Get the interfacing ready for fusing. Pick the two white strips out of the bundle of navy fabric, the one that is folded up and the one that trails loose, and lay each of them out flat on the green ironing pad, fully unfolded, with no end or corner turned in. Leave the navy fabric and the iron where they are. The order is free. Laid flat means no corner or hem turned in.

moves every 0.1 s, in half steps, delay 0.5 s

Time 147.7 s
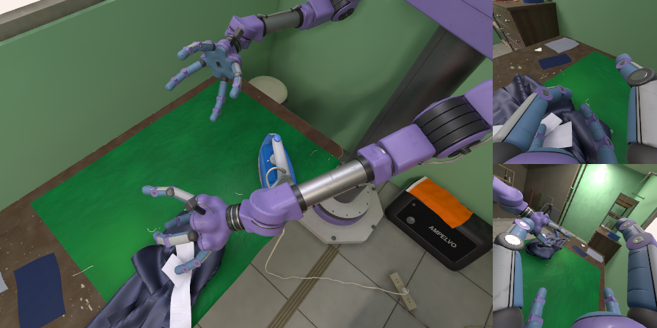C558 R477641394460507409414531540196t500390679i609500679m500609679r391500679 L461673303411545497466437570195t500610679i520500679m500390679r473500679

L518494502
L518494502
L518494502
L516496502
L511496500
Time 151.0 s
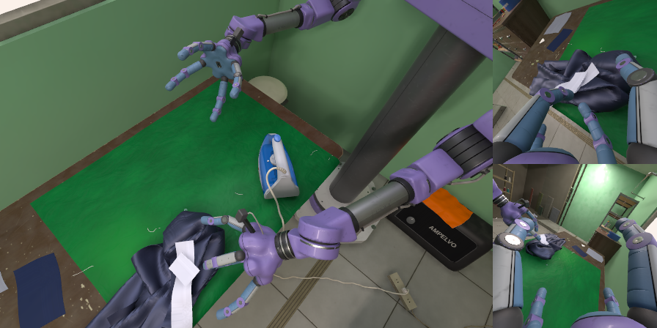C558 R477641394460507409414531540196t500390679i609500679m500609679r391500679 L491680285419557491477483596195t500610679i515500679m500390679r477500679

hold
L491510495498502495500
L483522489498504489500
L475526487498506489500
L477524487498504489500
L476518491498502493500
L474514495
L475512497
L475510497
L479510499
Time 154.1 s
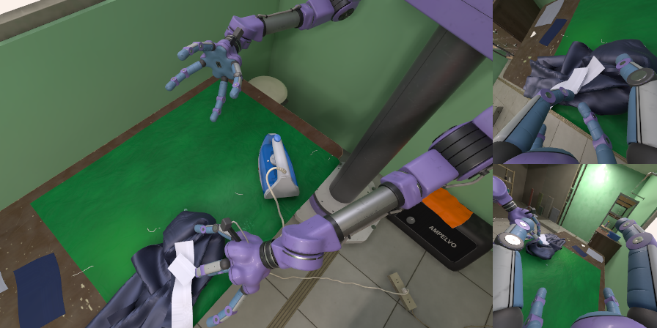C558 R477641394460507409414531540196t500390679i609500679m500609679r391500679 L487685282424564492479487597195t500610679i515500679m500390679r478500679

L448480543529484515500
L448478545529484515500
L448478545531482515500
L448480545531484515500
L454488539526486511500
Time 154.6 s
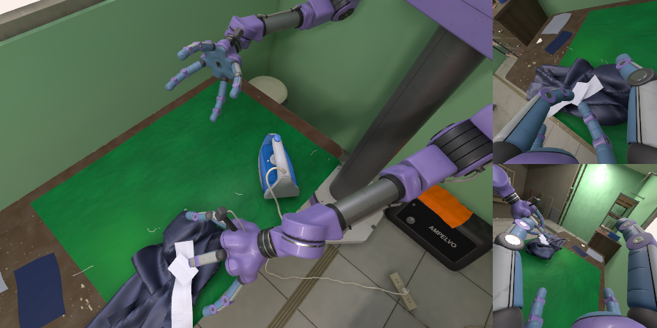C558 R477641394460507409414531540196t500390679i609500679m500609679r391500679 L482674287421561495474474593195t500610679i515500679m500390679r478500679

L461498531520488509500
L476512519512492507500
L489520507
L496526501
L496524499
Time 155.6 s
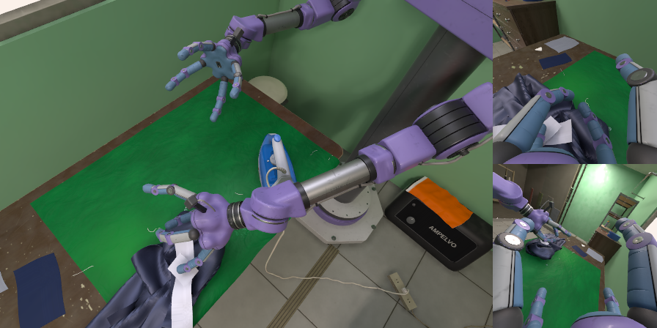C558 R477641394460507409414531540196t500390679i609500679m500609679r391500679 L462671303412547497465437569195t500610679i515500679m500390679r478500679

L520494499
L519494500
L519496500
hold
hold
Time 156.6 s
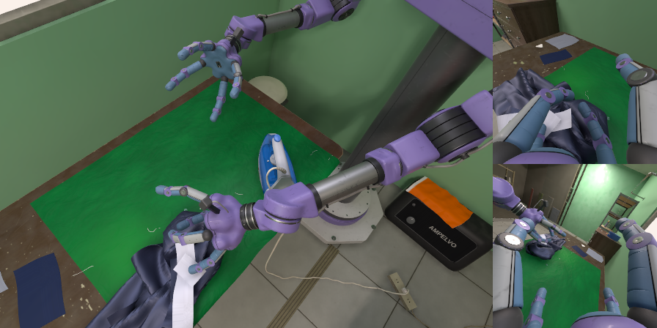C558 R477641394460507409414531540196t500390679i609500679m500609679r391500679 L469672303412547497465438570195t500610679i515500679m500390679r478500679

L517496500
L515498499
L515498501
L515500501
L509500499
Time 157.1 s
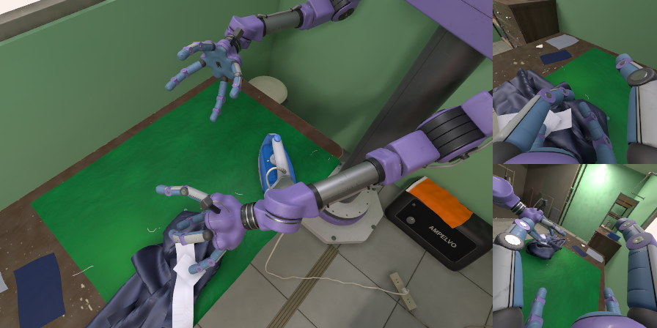C558 R477641394460507409414531540196t500390679i609500679m500609679r391500679 L470671303412547497465438570195t500610679i515500679m500390679r478500679

L504502499
hold
hold
L502492501
L504484499
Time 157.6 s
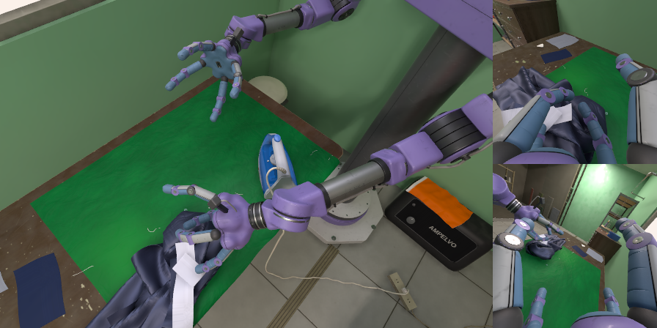C558 R477641394460507409414531540196t500390679i609500679m500609679r391500679 L474671303412547497465438570195t500610679i515500679m500390679r478500679

L506472500
L508468496498502499500
L512484485489508494500
L518508473478516490500
L521522465472520488500
L521530465471520487500
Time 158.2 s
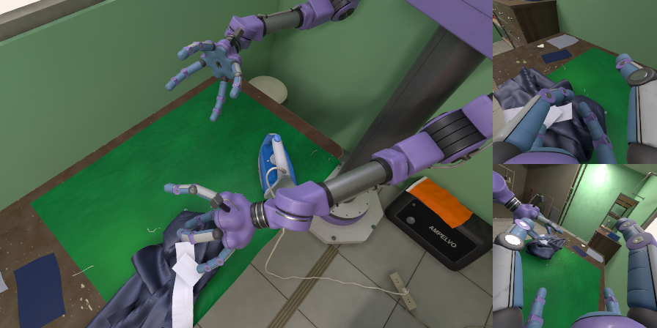C558 R477641394460507409414531540196t500390679i609500679m500609679r391500679 L474669303412547497465438570195t500610679i515500679m500390679r478500679

L519532464471520487500
L519532464473520486500
L522532463473520486500
L522532463471520485500
L519530464471520487500
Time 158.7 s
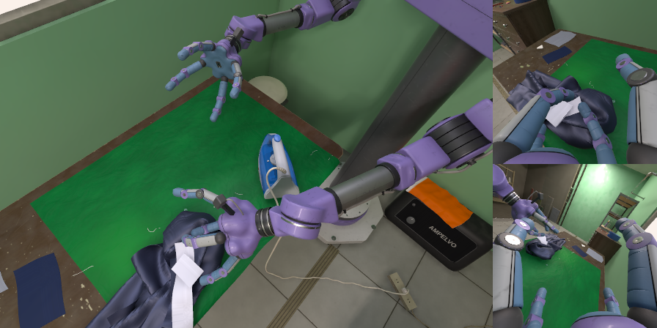C558 R477641394460507409414531540196t500390679i609500679m500609679r391500679 L479669298415553499469452582195t500610679i515500679m500390679r478500679

L519530466472518488500
L517528472477516487500
L512520479482512491500
L507510488489506494500
L504506495
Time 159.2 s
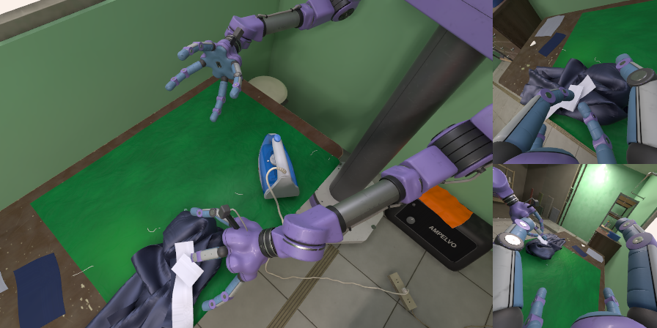C558 R477641394460507409414531540196t500390679i609500679m500609679r391500679 L484677288422563499482479596195t500610679i515500679m500390679r478500679

hold
L502500501500500500500
hold
L500500500
hold
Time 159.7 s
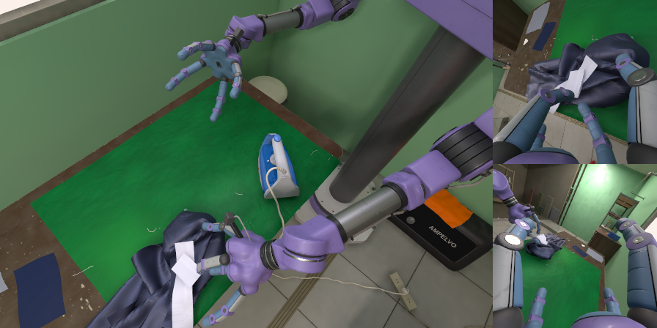C558 R477641394460507409414531540196t500390679i609500679m500609679r391500679 L488683282427568497492496600195t500610679i515500679m500390679r478500679

L496506499504498501500
L494516498508496501500
L491520495509494499500
L487514495508494501500
L484510498
L484508498
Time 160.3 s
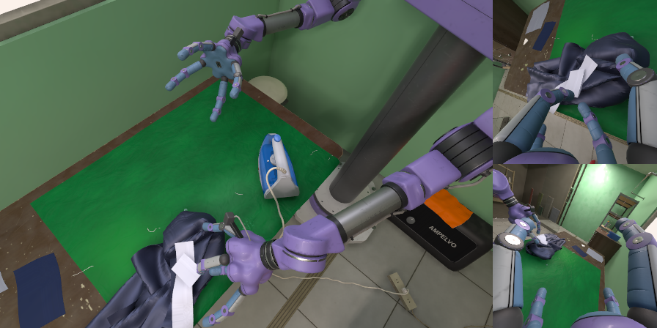C558 R477641394460507409414531540196t500390679i609500679m500609679r391500679 L488683282427568497492496600195t500610679i515500679m500390679r478500679

L483506500
L485504501
L483502500
L485504499
L490502498
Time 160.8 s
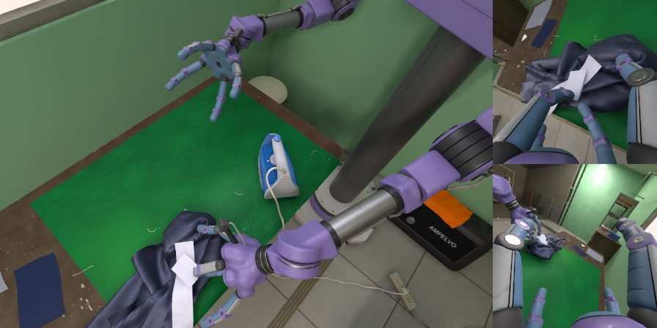C558 R477641394460507409414531540196t500390679i609500679m500609679r391500679 L485687282427568498488490599195t500610679i515500679m500390679r478500679

hold
L499500502
hold
Li494500499r505500500
Li491500497r507500500
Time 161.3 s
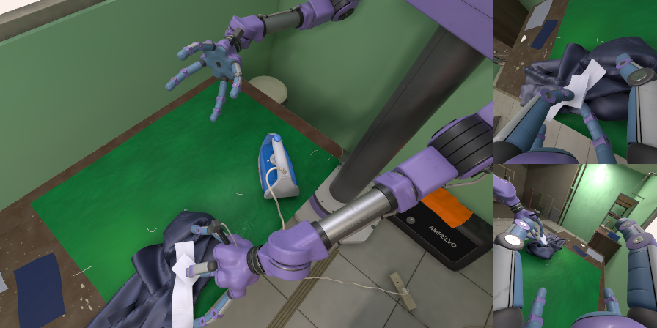C558 R477641394460507409414531540196t500390679i609500679m500609679r391500679 L481688282427568498488490599195t500610679i515500679m500390679r478500679

Li491500497
Li494500497r507500499
Lr508500498
Lr509500497
Lr510500496
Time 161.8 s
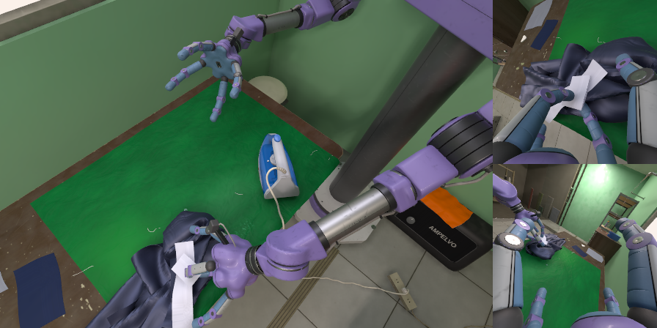C558 R477641394460507409414531540196t500390679i609500679m500609679r391500679 L480688282427568498488490599195t500610679i514500679m500390679r478500679

hold
hold
hold
L504490499499502508500
L509480499498506516500
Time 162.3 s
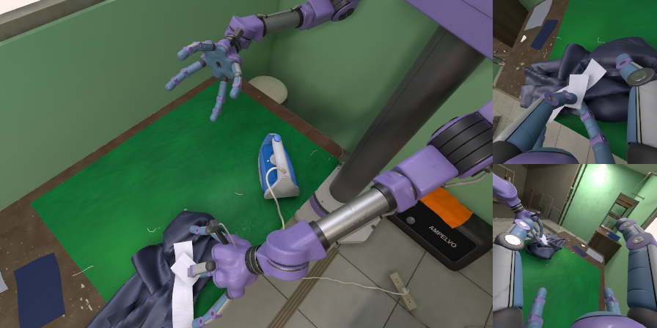C558 R477641394460507409414531540196t500390679i609500679m500609679r391500679 L480688282427568498488490599195t500610679i507500677m500390679r486500679

L517474500496510524500
L518468498495510530500
L525464501497512533500
L528458499498512535500
L526462499497510533500
L522470499497508526500
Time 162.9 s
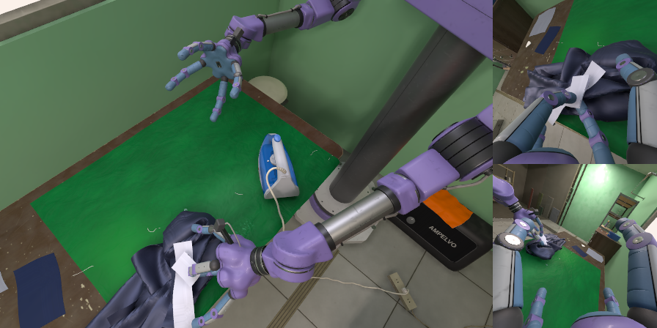C558 R477641394460507409414531540196t500390679i609500679m500609679r391500679 L481685282422562499491490599195t500610679i509500677m500390679r488500679

L511482500498506516500
L504494499
hold
hold
Ri499500499r501500499
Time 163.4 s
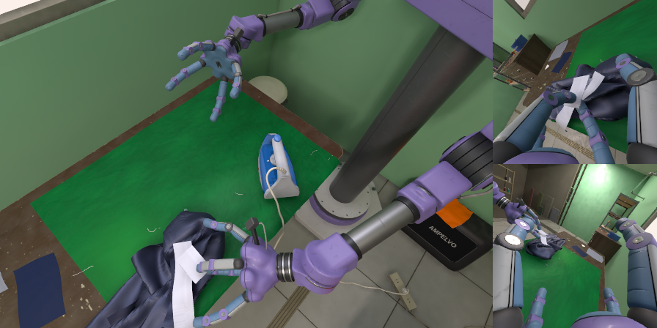C558 R477641394460507409414531540196t500390679i609500679m500609679r391500679 L487675282408539506503493600195t500610679i509500678m500390679r488500679

Ri484500505r516500505
Ri484500505r516500505
Ri484500504r516500504
Ri483500503r517500503
Ri483500503r517500503
Ri483500502r517500502
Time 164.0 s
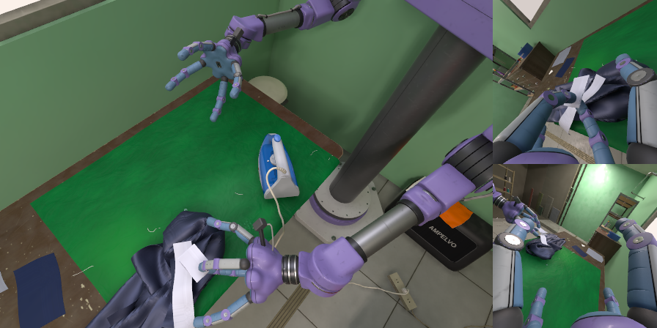C558 R477641394460507409414531540196t500390679i608500679m500609679r392500679 L488673282406534507505494600195t500610679i509500678m500390679r488500679

Ri483500501r517500501
Ri483500500r517500500
Ri484500500r517500500
Ri486500500r516500499
Ri488500500r516500498
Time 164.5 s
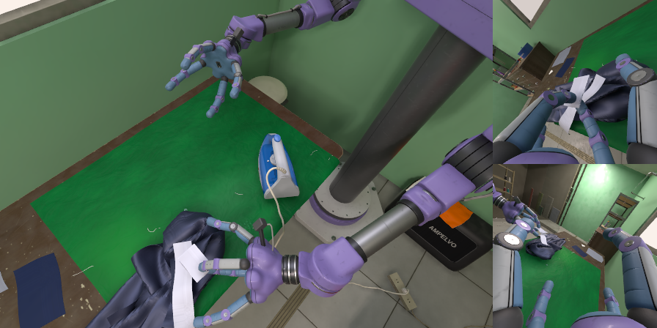C558 R477641394460507409414531540196t500390679i583500685m500609679r417500685 L488673282406534507505494600195t500610679i509500678m500390679r488500679

R503500499i488500500r516500498 L501498503
R511496487500492506500i488500499r514500498 L509490512501502503500
R522490474501484515500i488500499r512500499 L517480523501506504500
R533486463501478522500i488500499r512500498 L527466537501512509500
R539484457500474523500i489500499r511500498 L535454549502514511500
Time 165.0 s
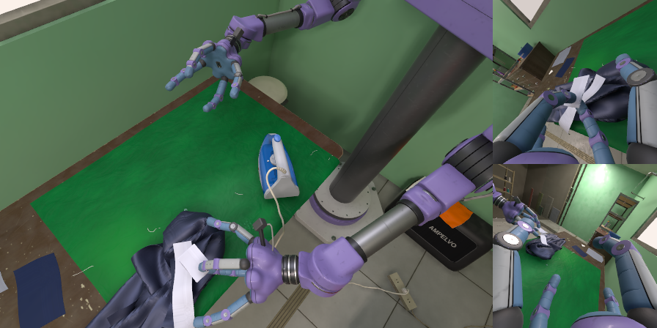C558 R477641394460507409414531540196t500390679i560500686m500609679r442500685 L488673282406534507505494600195t500610679i509500678m500390679r488500679

R542482454499472525500i489500498r512500497 L543448558502516513500
R543480452499472525500i488500498r511500498 L544446561502518513500
R541482451501472526500i488500497r511500497 L543444562502520513500
R541482451502470524500i489500497r508500498 L543444562502520513500
R541482451502470524500i488500497 L545444563503520514500
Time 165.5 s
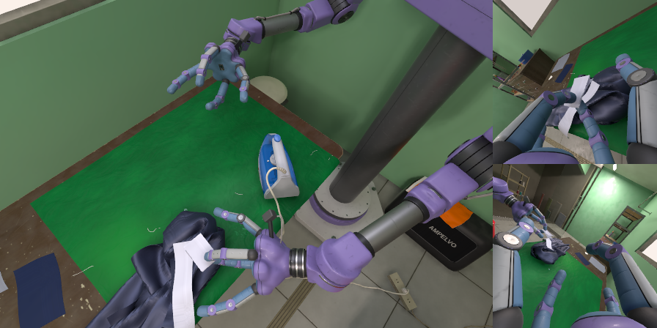C558 R483638388470503405407521530196t500390679i542500685m500609679r462500683 L492667288406530513511493599195t500610679i509500678m500390679r488500679

R541482451501470526500i490500497 L546444561503520516500
R543480452501472526500 L544444561503520516500
R543480452501472526500 L543444562502520513500
R541482451502470524500 L543442562502520513500
R539482452502472524500 L544444561503518514500
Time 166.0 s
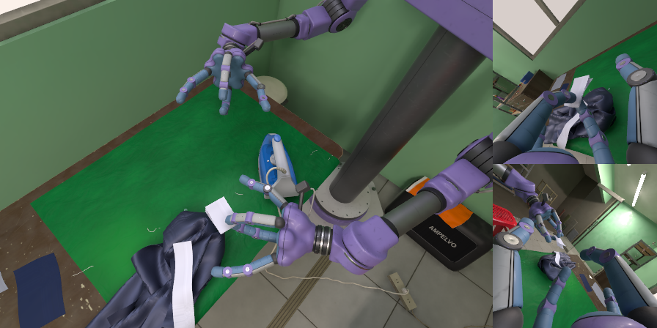C558 R495633375496499400400498504196t500390679i526500681m500609679r476500679 L503653305406520527526494596195t500610679i509500678m500390679r488500679

R534484459501476522500 L541446557503518514500
R528486470500482517500 L538452554502518513500
R515494482501488509500 L529462543500514511500
L519474530502510507500
R500500500 L509486516
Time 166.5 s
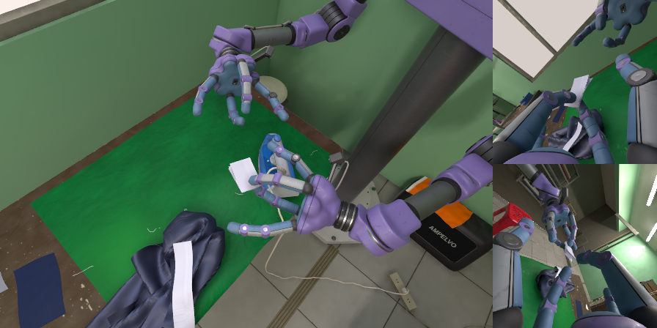C558 R507629362521502402406475479196t500390679i518500679m500609679r478500679 L515637321409508542541497591195t500610679i510500678m500390679r489500679

L502494505501504503500
hold
hold
R503504491
R507510481
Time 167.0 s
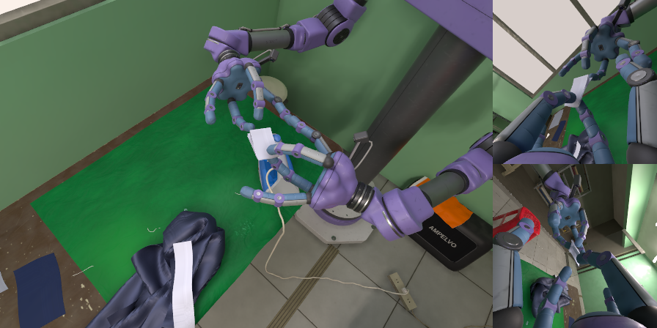C558 R512627357532505405412466468196t500390679i518500679m500609679r478500679 L523627333414501551551500586195t500610679i510500678m500390679r489500679

R508510477
R507508479
R507502479
R505500481
R504500482
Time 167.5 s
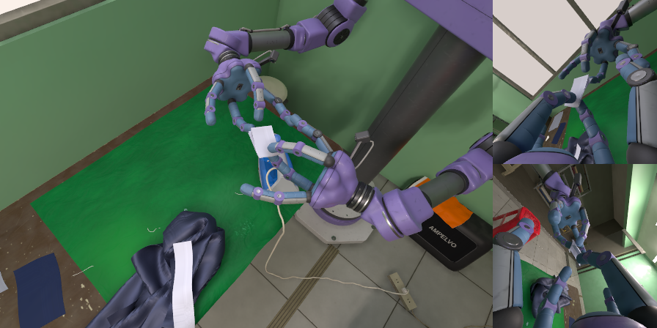C558 R512627355532505405412466468196t500390679i518500679m500609679r478500679 L523627333415500552552500585195t500610679i510500678m500390679r489500679

R507500481
R507500481
R506500483
hold
hold
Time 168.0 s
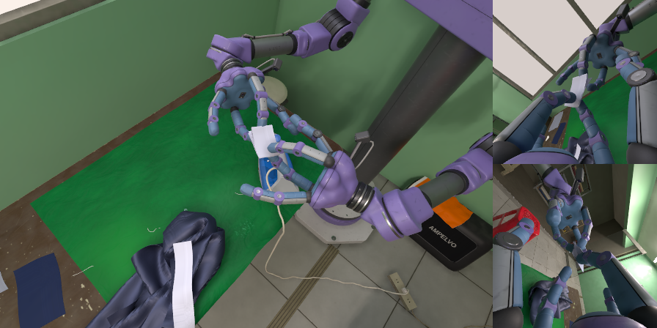C558 R514628350532505405412466468196t500390679i518500679m500609679r478500679 L523627333415500552552500585195t500610679i510500678m500390679r489500679

hold
hold
Ri493500499r507500500
hold
Ri492500499
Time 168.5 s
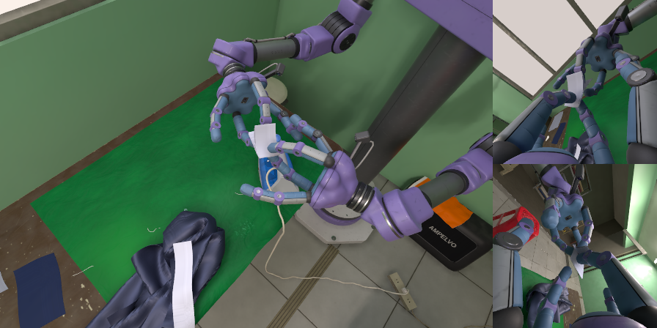C558 R516628346532505405412466468196t500390679i518500679m500609679r478500679 L523627333415500552552500585195t500610679i510500678m500390679r489500679

Ri491500497r507500499
Rr508500498
Rr509500497
Ri498500499r508500497
hold
hold
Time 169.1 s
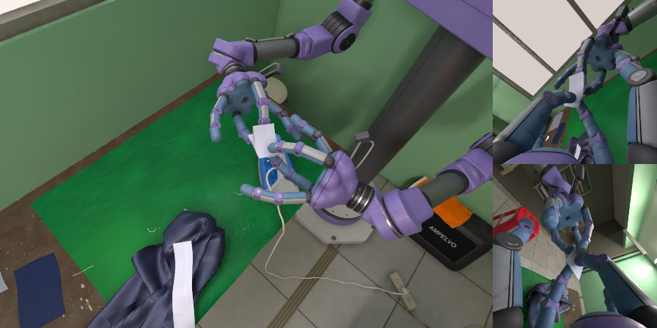C558 R516628346532505405412466468196t500390679i511500678m500609679r484500679 L523627333415500552552500585195t500610679i510500678m500390679r489500679

Li507500501r493500501
hold
Li507500501r493500501
Li507500500r493500500
Li507500500r494500500
Lr496500499
Lr498500500
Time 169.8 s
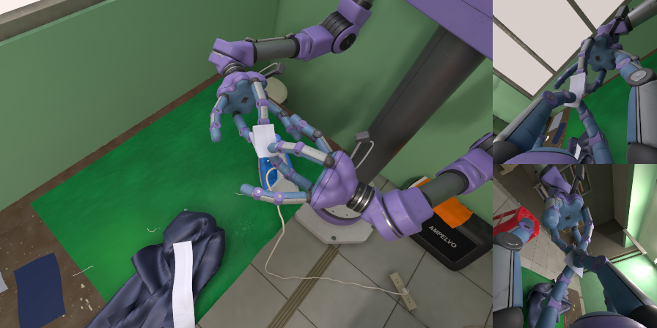C558 R516628346532505405412466468196t500390679i508500678m500609679r489500679 L523627333415500552552500585195t500610679i510500678m500390679r488500679

hold
hold
L512500490
L525500479
R501500498 L534500470
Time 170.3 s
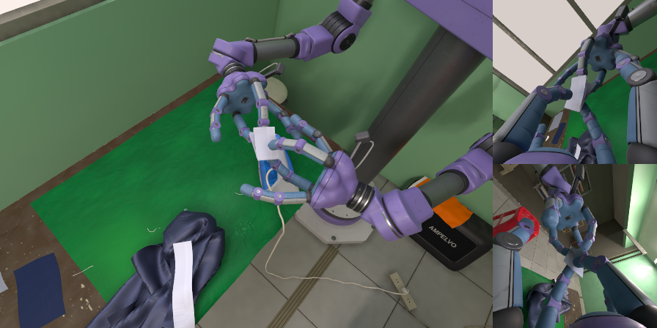C558 R516628346532505405412466468196t500390679i508500678m500609679r489500679 L523627333415500552552500585195t500610679i521500678m500390679r478500679

L536500466
L538502459
L538502454
L533500457
L526500465
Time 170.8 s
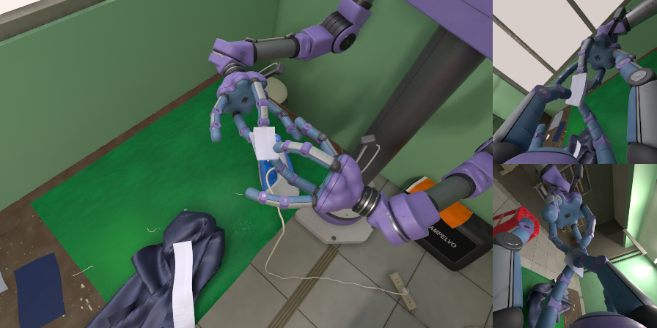C558 R516628346532505405412466468196t500390679i508500678m500609679r489500679 L527627330415500552552500585195t500610679i522500679m500390679r478500679

L515500482
hold
L500500500
hold
Ri492500494r497500500
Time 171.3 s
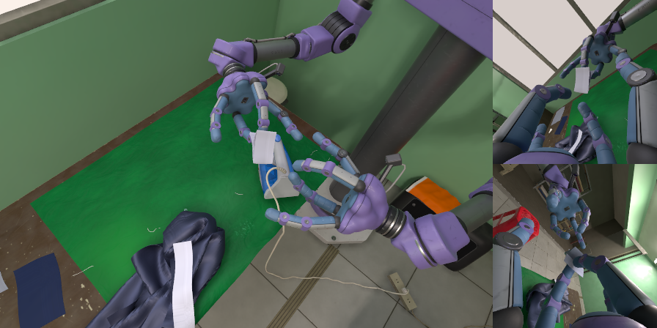C558 R516628346532505405412466468196t500390679i508500678m500609679r489500679 L536627320415500552552500585195t500610679i522500679m500390679r478500679

Ri486500491
Ri486500491r497500500
Ri488500491
Ri491500493
Ri493500493
Ri493500493
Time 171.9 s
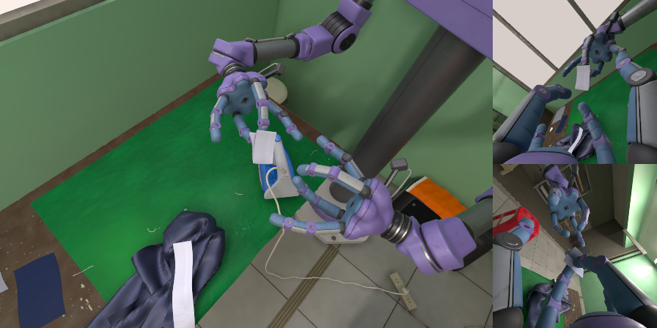C558 R516628346532505405412466468196t500390679i506500676m500609679r487500679 L537627318415500552552500585195t500610679i522500679m500390679r478500679

hold
Ri494500493
Ri494500493
Ri494500493
Ri494500493
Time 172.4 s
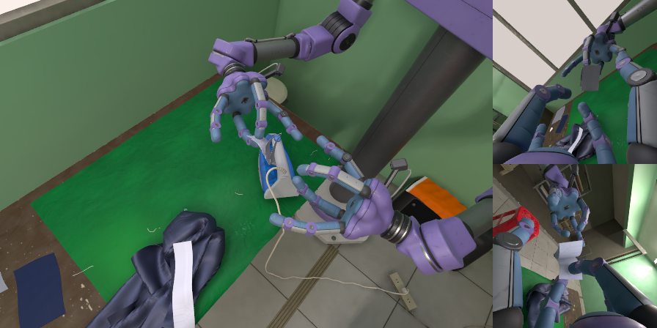C558 R516628346532505405412466468196t500390679i496500668m500609679r481500681 L537627318415500552552500585195t500610679i522500679m500390679r478500679

Ri494500493
Ri495500493
Ri496500494
Ri496500494
hold
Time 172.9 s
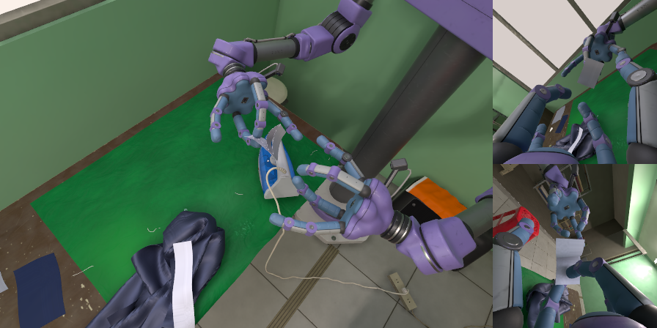C558 R516628346532505405412466468196t500390679i491500661m500609679r481500681 L537627318415500552552500585195t500610679i522500679m500390679r478500679

hold
hold
R500500500487498536500 L487508506502508501500
R500500500475496574500 L474518512506518502500
R497500501470496589500 L460524517508526503500
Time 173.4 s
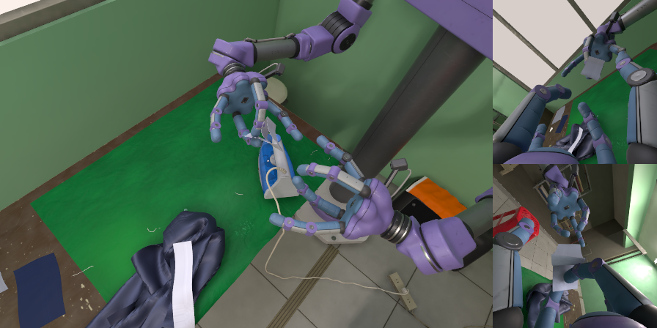C558 R516628346532505405412466468196t500390679i486500654m500609679r482500680 L537627318415500552552500585195t500610679i522500679m500390679r478500679

R500500500470496589500 L455528520509530503500
R500500500472496590500 L452528521509532503500
R500500500471496592500 L454528522509532503500
R499500502469496591500 L461524520508528503500
R499500502470494589500 L469518516506520502500
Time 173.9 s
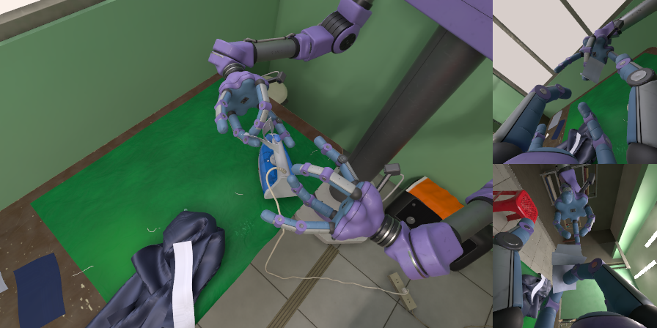C558 R516628346532505405429435473196t500390679i485500652m500609679r483500680 L534629320419497559559498581195t500610679i522500679m500390679r478500679

R500500500472494590500 L484510509502512501500
R500498500472496590500 L495504502500504500500
R500500500470496589500
R500500500472496583500
R500500500483498553500
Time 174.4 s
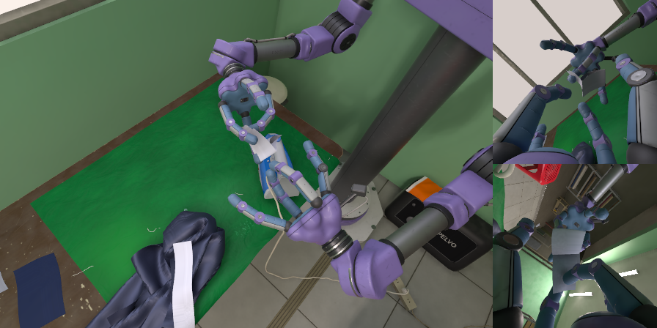C558 R516629346531504405503400496196t500390679i485500652m500609679r483500680 L523636326438488578579495561195t500610679i522500679m500390679r478500679

R500500500493500521500
hold
hold
hold
hold
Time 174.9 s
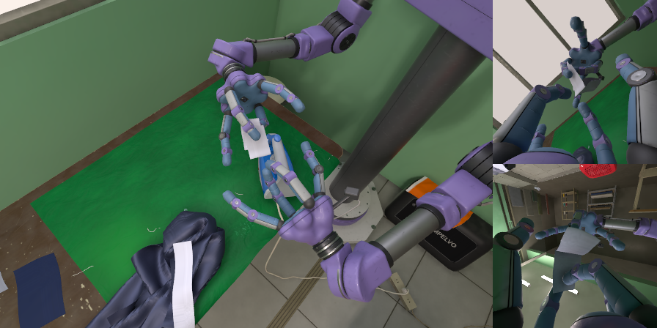C558 R515628346532505405571433521196t500390679i484500652m500609679r483500680 L522637327441487580581495559195t500610679i522500679m500390679r478500679

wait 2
L497502509505504493500
L491504518511508487500
L487506523515510482500
L487508525515512482500
L487506525512510485500
L487502525508506490500
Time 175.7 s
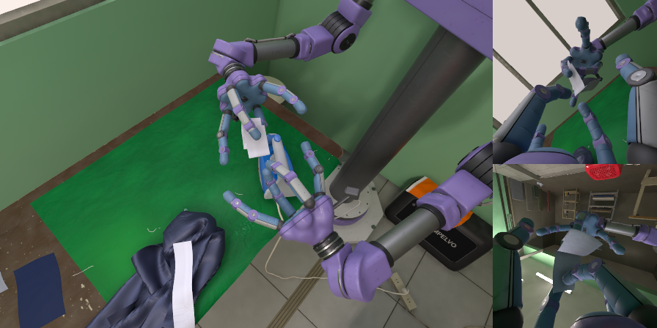C558 R515628346531504405574436521196t500390679i484500652m500609679r483500680 L522637327441488580581495559195t500610679i522500679m500390679r478500679

L489500524
L488498521501500498500
L489498519
L489498517
L494498511
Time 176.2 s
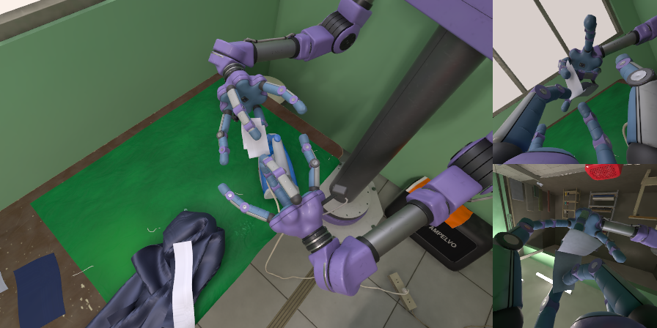C558 R515628346531504405574436521196t500390679i484500652m500609679r483500680 L519638333446486583583477550195t500610679i522500679m500390679r478500679

hold
hold
Li493500500r507500500
hold
hold
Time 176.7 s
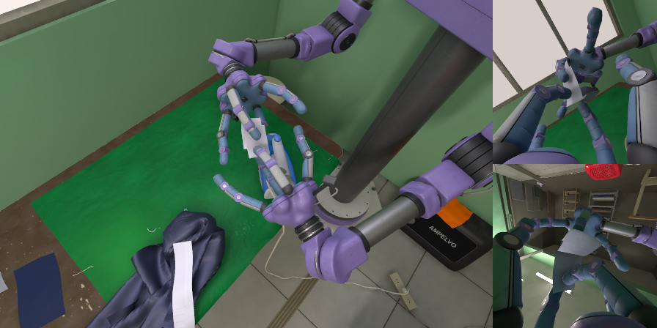C558 R515628346531504405574436521196t500390679i484500652m500609679r483500680 L516638338447486583583474549195t500610679i522500679m500390679r478500679

Li493500499r507500499
Li493500499r508500498
Li492500498r509500497
Li492500497r508500497
hold
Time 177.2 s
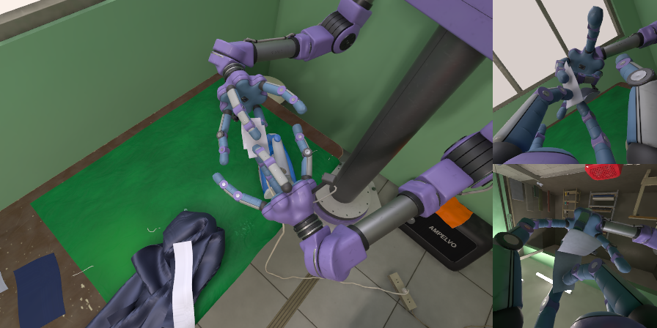C558 R515628346531504405574436521196t500390679i484500652m500609679r483500680 L516637339447486583583474549195t500610679i517500679m500390679r483500679

Lr504500498
hold
hold
R498494506 L503506492
R496486511499500502500 L507510486
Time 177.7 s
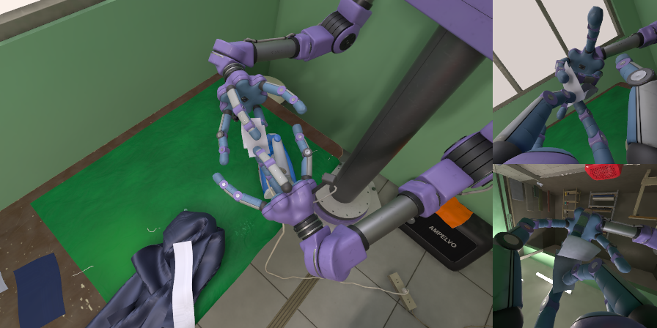C558 R515628346531504405574436521196t500390679i484500652m500609679r483500680 L516637339447486583583474549195t500610679i510500678m500390679r491500678

R493482514497500509500 L512510479499500502500
R494484517493498519500 L513504477499500504500
R493484519490498526500 L514498473495500507500
R493484519487500531500 L517490472493500512500
R494484517486500533500 L517486470495500515500
R494486517487498531500 L517486472495500513500
R493486519487498531500 L518486473495500513500
R495484519487500531500 L518486473495500513500
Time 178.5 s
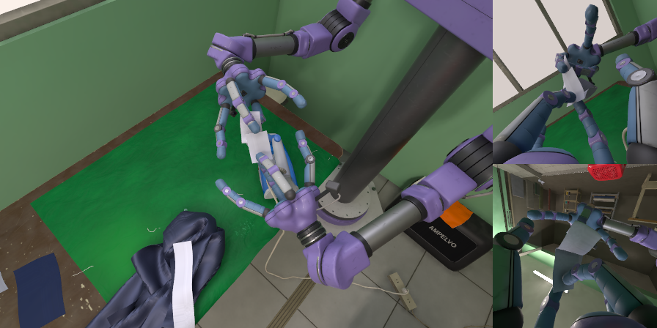C558 R514625349532504405578442523196t500390679i484500652m500609679r483500680 L518639335447486583584476549195t500610679i510500678m500390679r491500678

R495484519487500531500 L516486474495500513500
R493484519487498531500 L513488477496500511500
R495488515489498526500 L509494486497502508500
R496490511491500518500
R498496506496500511500 L500500500500500500500
